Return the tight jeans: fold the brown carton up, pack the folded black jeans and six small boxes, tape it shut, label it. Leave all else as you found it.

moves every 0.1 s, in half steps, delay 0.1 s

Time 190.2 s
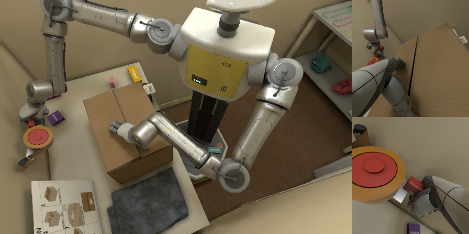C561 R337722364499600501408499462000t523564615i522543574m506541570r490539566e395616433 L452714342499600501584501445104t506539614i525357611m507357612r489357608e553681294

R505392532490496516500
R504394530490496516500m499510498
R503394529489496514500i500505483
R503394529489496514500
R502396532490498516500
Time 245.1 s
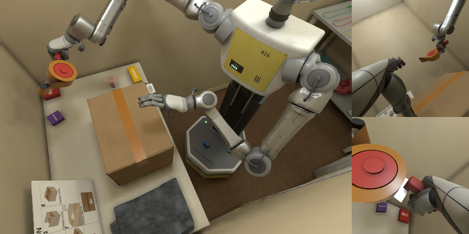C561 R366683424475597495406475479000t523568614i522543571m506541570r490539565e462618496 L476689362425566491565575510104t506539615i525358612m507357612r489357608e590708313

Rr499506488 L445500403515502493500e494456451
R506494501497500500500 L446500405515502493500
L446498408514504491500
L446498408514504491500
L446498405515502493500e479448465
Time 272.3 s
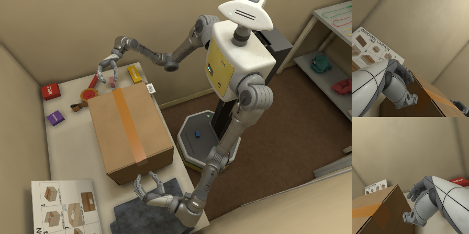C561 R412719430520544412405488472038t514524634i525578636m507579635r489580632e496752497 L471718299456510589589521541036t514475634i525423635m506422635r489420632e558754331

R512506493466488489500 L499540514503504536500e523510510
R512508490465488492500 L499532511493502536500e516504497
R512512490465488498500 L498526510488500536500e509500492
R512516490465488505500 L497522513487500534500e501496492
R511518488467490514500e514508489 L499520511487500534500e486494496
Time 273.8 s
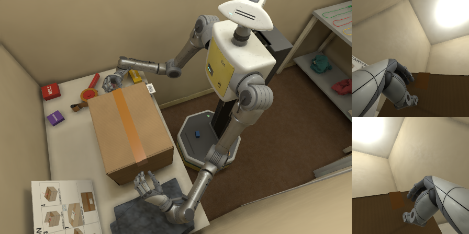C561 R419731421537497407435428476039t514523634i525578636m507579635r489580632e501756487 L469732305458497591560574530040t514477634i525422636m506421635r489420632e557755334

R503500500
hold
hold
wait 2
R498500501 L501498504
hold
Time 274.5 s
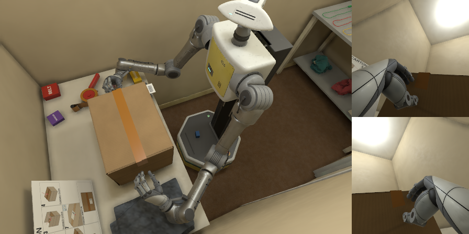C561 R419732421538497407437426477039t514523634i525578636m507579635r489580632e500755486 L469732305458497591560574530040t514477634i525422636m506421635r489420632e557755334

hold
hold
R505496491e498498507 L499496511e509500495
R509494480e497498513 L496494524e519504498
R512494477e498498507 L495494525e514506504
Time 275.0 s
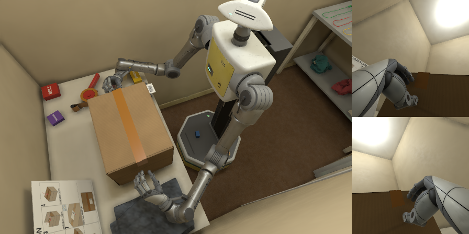C561 R419732420538497407437426477039t514523634i525578636m507579635r489580632e499755486 L469732306458497591560574530040t514477634i525422636m506421635r489420632e558756334

R512496480e502500496 L495496522
R509498482e502502490 L494498521
R509500482 L492498519e507502502
R510498484 L494498518e512502496
R510498484e500498503 L495498517e510502497
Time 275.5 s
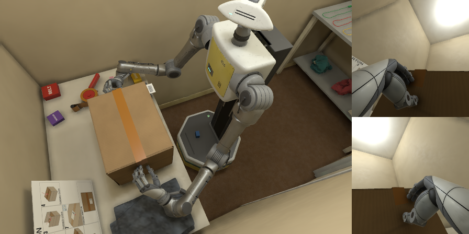C561 R421732415538497407437426477039t514523634i525578636m507579635r489580632e500755486 L466731312458497591560574530040t514477634i525422636m506421635r489420632e561757335

L497498515
Rt500499501
R508496488
Rt500498501
R508490488 L496492514
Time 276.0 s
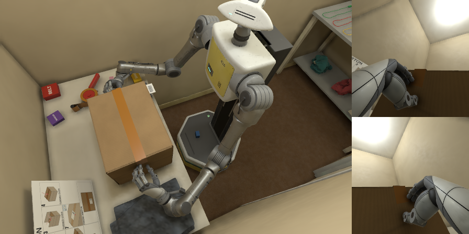C561 R421732414538498408438426476038t514524634i525578636m507579635r489580632e500755488 L466732312458498591560574529039t514476634i525422636m506421635r489420632e562757334

R508462488 L497462515
R508434488500500497500t500498501 L497434515503498497500t500501501
R508434488503502487500 L495434517508498488500t500501501
R507452489508502475500 L494452515514498479500
R507464489510502468500 L494462515516498472500
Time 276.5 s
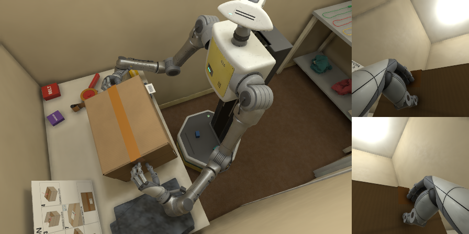C561 R421722414539499408435428474040t514522634i525578636m507579635r489580632e499754491 L466722312458499591564571530039t514477634i525422636m506421635r489420632e564757332

R507466487509504467500 L493468513517498471500
R508472488509504467500 L494474515517498471500
R508480488511504466500t500501501 L494480515516496469500
R508484488512504467500 L494484515516496469500
R508486488512504467500t500502500 L494486515516498469500
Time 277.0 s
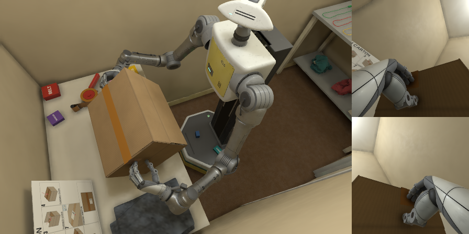C561 R421715414538499407418454467041t514521634i525578636m507579635r489580632e499752504 L466715312458499591581546537039t514477634i525422636m506421635r489420632e572756327

R508490488512504467500e486474550 L494492515518498468500
R508494488512504467500 L493494513516496466500
R508496488513504466500 L494496515515496467500
R507498487513502466500t500498501 L494498515513498469500
R506502488513502466500 L494500515515498467500
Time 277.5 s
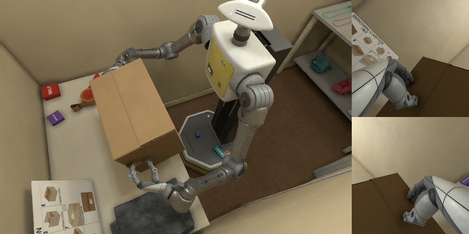C561 R421714414537500407408485463037t514525634i525578636m507579635r489580632e495744518 L465713312458500591590514541039t514477634i525422636m506421635r489420632e578753320

R506504488513504466500t499496501 L493504513515498467500
R507504489513504466500 L494506515515498467500i500499499
R508506488515504467500t499495501 L496506514513498466500
R507514487515504467500t499495501 L496512514513498466500t500502500
R506522488515502467500 L494520515512498467500
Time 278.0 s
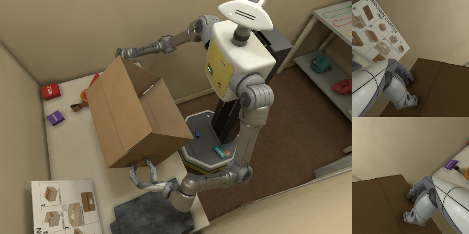C561 R420715414537501407409518464037t514525634i525578636m507579635r489580632e491737524 L464715312459500591589482541039t514476634i525421635m506421635r489420632e582748312

R506524488515502467500t499494501 L493524513512498467500t499504501i500500501
R507526489515504467500 L493526513513498466500
R507532489515504467500t499494501 L493532513513498466500t499503501i500499500
R507538489516502469500 L494538515512498467500t500497500i500502500m500502500
R506540488516502469500 L494540515512498467500t500503500i500501500m500500501
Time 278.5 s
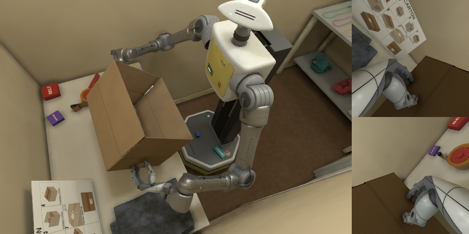C561 R420723414537501407419549468039t514523634i525578636m507579635r489580632e488734526 L463723312459501591579451536038t514475634i525421636m506421635r489420632e582743307

R506538488516502466500 L493538513512498464500t499505501m500500501
R507528489516502466500 L494526512512498464500t498510502m500499500
R507516489518502468500 L494514512511498466500t498511502
R507508489518502468500 L494508512511500466500t498512503
R507506489516500469500 L496506514512500467500t498512502
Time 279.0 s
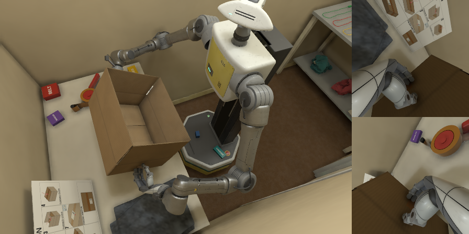C561 R419732413537501407438575476040t514522634i525578635m507579635r489580632e483730525 L463732311459502591560425529034t515471633i525422635m506421635r489420632e580739302

R506502488516500469500t500497501 L494502515512500467500t498512502e467482485
R506498488518502468500 L493498513511500466500t498510501
R506496488518502468500t500497501 L493496513511500466500
R507496487518500468500 L494496515511500466500t499506501
R508498488518500468500 L494498515511500466500t499504501
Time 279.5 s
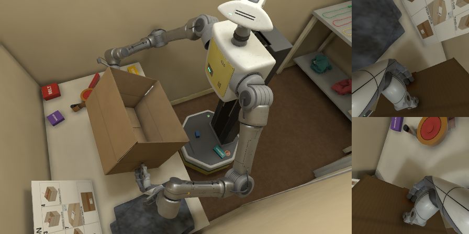C561 R419733413537502407463592487038t514524634i525578635m507579635r489580632e476724523 L462733311460502592535408517043t513481634i525422635m506421635r489420632e574733297

R507500487516500469500t499495500 L493500513511500466500t500502501
R507500487516500469500 L493500513512502464500t500501500i500499500
R506502488518498468500t499494500 L493500513511502466500t500501500
R506506488518498468500t499494501 L494506515511502466500t500501500
R506510488516498469500t499494501 L496510514511500466500t500500501
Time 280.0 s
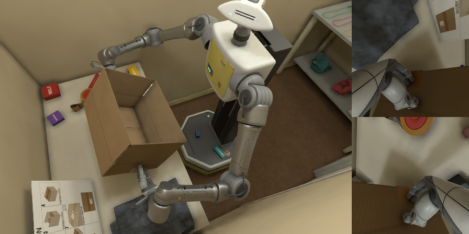C561 R418734413538502407493600499038t514524634i525578635m507579635r489580632e470718519 L461734311461502592505400505043t513480635i525421635m506421635r489420632e566726293

R507514489516500469500 L494514512511502466500
R507514489518500468500 L494514512511502466500t500501500
R507518489518498468500 L494520515511502466500t500502500e456476497
R506522488516498469500 L493524513511502466500e458468493
R507526487516498469500t499494501 L494526512511502466500e455464493
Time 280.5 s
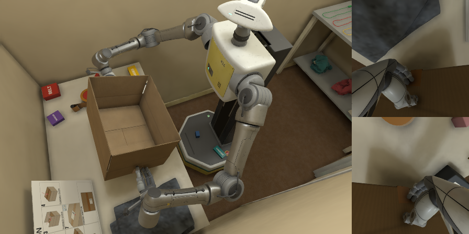C561 R418739413538502408524596512038t514523634i525578635m507579635r489580632e464715512 L460739311462502592475404492038t514475634i525421635m506421635r489420632e558721291

R507524487514498470500t499493502 L494524512509502470500t499505501e458466496
R508514488509498482500 L496512514505502481500t499506501
R508502488505498493500 Lt499507501
hold
Lt499508501
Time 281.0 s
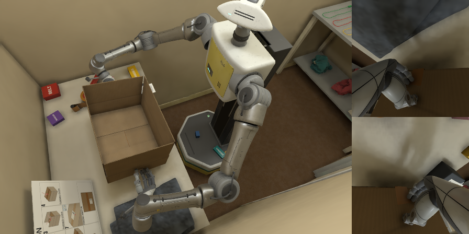C561 R417745413539502408543588520041t514521635i525578635m507579635r489580632e462714505 L460744311462502593455412484037t514474634i525421635m506421635r489420632e553716290

Rt499497500 L496496514
Rt500498500 Lt499508501
hold
hold
R507506489505498493500t499497500 L497506515501504492500e474492506
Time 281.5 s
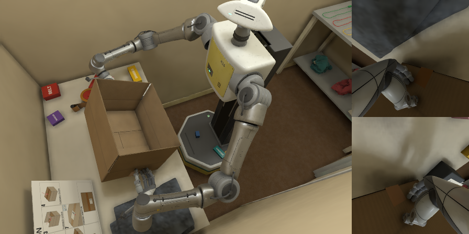C561 R418745413539502408543588520040t514522634i525578635m507579635r489580632e461714505 L460744311462502593456412484040t514478634i525421635m506421635r489420632e552715290

R507522489509498480500 L494522515508504478500t499505501e455480508
R506532488513498471500 L493534513510502471500e439478511
R504536486513498471500 L492536512509502470500t499503501e439476516
R506532488510496481500 L494530512505504478500t500502501e445482519
R510526490506496492500t500498501 L499524514
